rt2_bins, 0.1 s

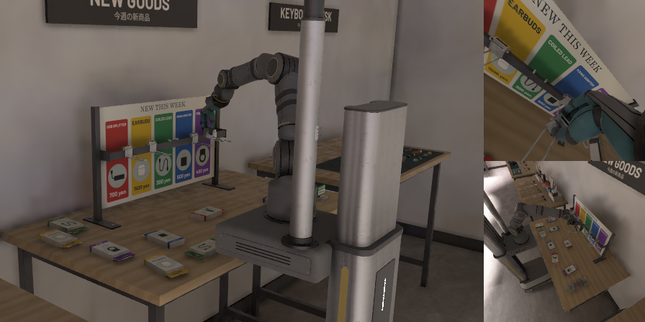R 554 -252 273, 0 -4 -100, 96 -29 1, 13, tips 13 26 105, 18 52 105, 4 50 105. Base. Camera -682 1275 622, 57 -79 -22, -81 -59 3

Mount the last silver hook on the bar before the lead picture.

0 145 138 130 127 126 143 255 128 128 128 128 128 128 128 128 128 128 128 128
